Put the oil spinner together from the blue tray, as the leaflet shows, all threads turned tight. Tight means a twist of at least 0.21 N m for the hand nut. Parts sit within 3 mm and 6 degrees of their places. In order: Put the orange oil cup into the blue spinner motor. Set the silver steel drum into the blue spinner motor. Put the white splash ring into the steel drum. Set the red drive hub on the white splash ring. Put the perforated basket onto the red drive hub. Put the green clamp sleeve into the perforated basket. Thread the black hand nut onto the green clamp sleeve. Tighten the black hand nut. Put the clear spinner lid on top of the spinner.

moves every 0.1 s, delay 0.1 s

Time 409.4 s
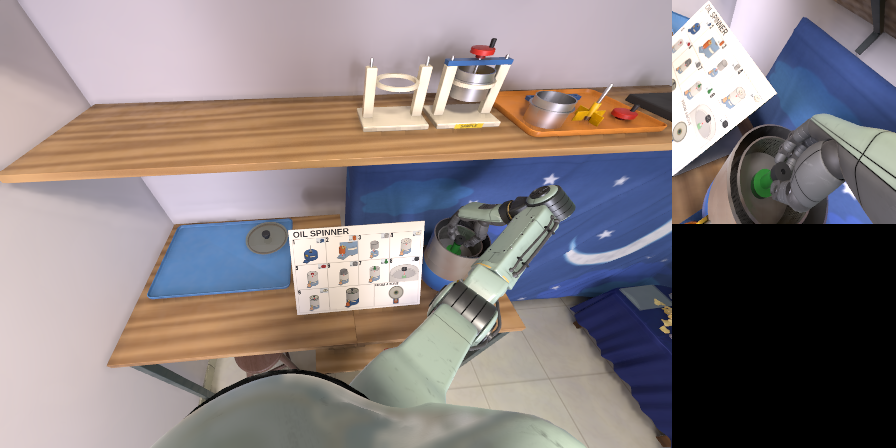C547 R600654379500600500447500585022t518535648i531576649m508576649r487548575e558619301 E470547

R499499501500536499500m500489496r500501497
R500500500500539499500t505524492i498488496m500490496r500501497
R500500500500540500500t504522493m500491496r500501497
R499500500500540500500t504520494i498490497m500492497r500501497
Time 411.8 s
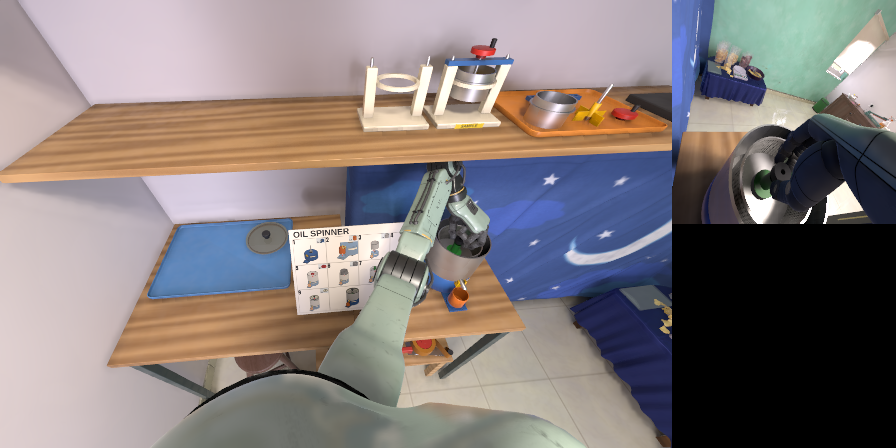C547 R600654380500600500578500437023t519534648i531576650m508576650r487552568e534617322 E470547

R500500500500497500500t500500499i500501500m500501500
R500500500500492500500t500500499m500501499
R500500500500481500500t500499500i500501500m500501500
R500500500500472500500t500496500i500504500m500504500
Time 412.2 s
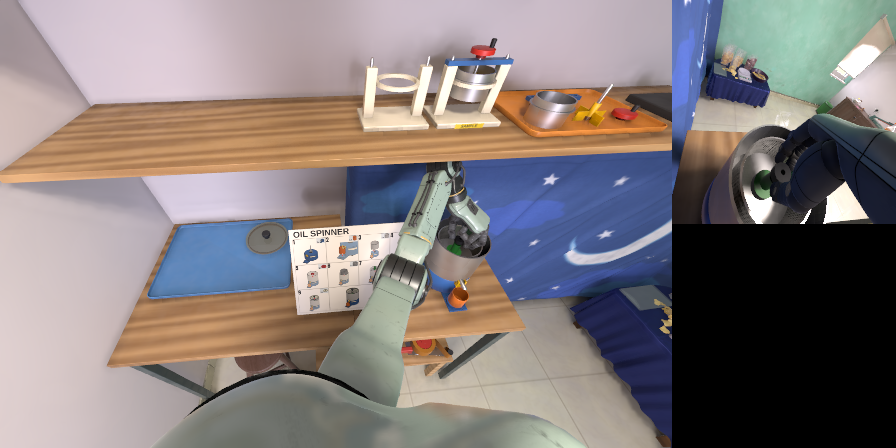C547 R600654380500600500582500443027t519532648i531578650m508578650r487552568e533620320 E470547

R499500499500466500500t500495500i500506500m500506500r500498505
R499500499500462500500t501497500r500497508
R500501499500460500500r500497508
R500500500500459500500r500499506
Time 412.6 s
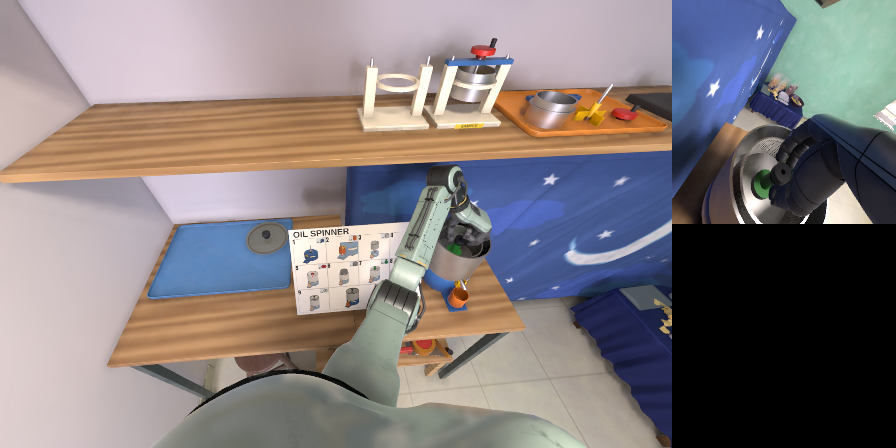C547 R599654380500600499598500482035t518528648i531583650m508583649r487550570e531633311 E470547

R500500500501459501500r500500504
R501500499501459501500r500500503
R501500499501460501500m501500500
R500501500500460501500
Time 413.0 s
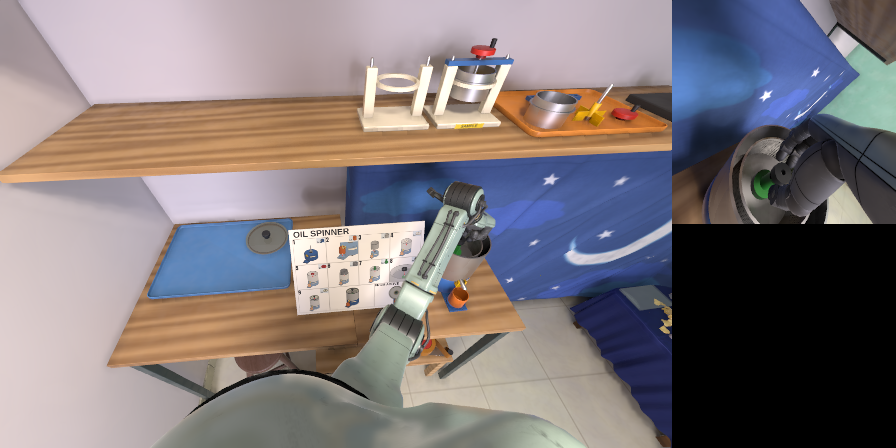C547 R600654380500600499590500544037t519528648i531584650m508585649r487549578e533640300 E470547

R500500500500459501500
R500500500501459501500
R501500499501459501500
R501500499500459501500
